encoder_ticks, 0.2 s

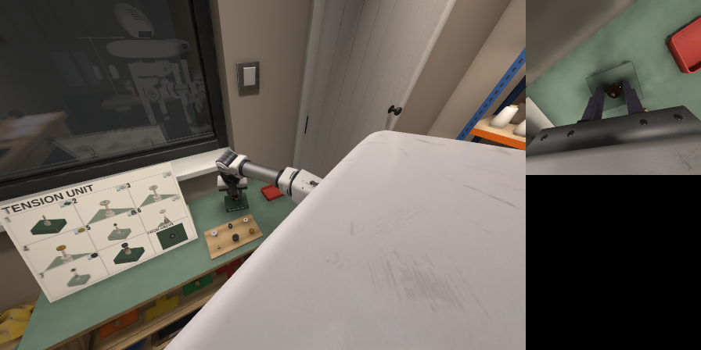R joints 92 96 -96 99 -100 72 -128, 670 -406 65, 22 -21 -95, -69 -73 0, 34. Torso joints 605. Base. Camera 225 -66 608, 50 -60 -62, -76 -64 0
3097,3135,958,3170,914,2870,593,34,605,0,0,2048

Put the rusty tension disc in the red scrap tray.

3098,3135,958,3171,914,2870,593,21,605,0,0,2048
